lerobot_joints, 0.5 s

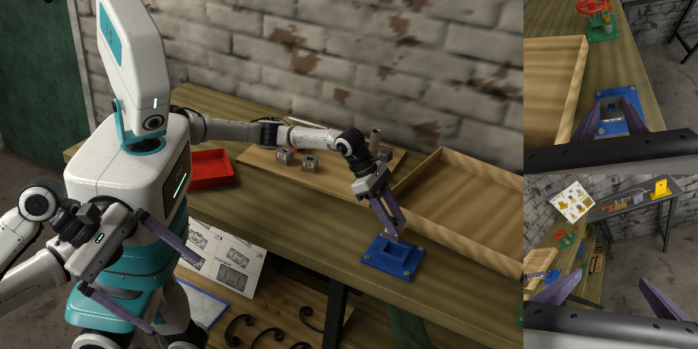R joints 98 125 -27 139 -55 89 62, 250 -378 333, 76 0 -65, -37 -82 -43, 128. L joints 68 34 -53 83 -123 74 16, 683 176 99, 57 -24 -78, -38 -93 0, 46. Torso joints 367. Base. Camera 503 -999 1025, -13 82 -56, 99 17 2
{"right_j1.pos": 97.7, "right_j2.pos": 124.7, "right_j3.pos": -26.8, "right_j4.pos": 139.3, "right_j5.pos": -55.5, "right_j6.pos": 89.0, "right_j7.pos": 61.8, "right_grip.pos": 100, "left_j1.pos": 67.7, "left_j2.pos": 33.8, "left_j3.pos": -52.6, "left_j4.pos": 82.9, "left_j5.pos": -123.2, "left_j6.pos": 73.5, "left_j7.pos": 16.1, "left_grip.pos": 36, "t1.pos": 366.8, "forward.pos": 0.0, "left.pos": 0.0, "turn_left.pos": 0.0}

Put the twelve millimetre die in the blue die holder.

{"right_j1.pos": 97.9, "right_j2.pos": 124.8, "right_j3.pos": -27.0, "right_j4.pos": 139.3, "right_j5.pos": -55.4, "right_j6.pos": 89.0, "right_j7.pos": 61.6, "right_grip.pos": 100, "left_j1.pos": 66.5, "left_j2.pos": 30.4, "left_j3.pos": -54.7, "left_j4.pos": 79.9, "left_j5.pos": -126.2, "left_j6.pos": 70.9, "left_j7.pos": 17.1, "left_grip.pos": 28, "t1.pos": 367.0, "forward.pos": 0.0, "left.pos": 0.0, "turn_left.pos": 0.0}
